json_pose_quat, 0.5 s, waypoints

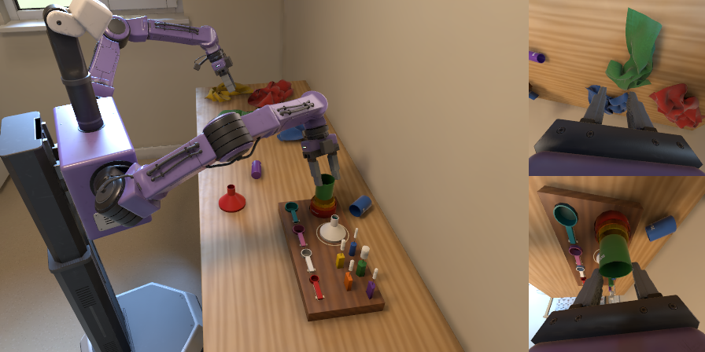R 619 -288 158, 1 -50 -87, 100 3 0, 52. L 595 373 178, 30 -30 -91, 45 88 -14, 37. Base. Camera 69 -991 844, 35 71 -61, 90 -45 0
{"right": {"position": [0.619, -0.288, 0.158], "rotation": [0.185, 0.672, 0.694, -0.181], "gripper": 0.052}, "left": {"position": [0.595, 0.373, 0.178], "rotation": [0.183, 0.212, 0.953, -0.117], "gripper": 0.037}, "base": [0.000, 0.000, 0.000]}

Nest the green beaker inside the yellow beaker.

{"right": {"position": [0.620, -0.288, 0.146], "rotation": [0.192, 0.668, 0.697, -0.177], "gripper": 0.042}, "left": {"position": [0.595, 0.374, 0.178]}}
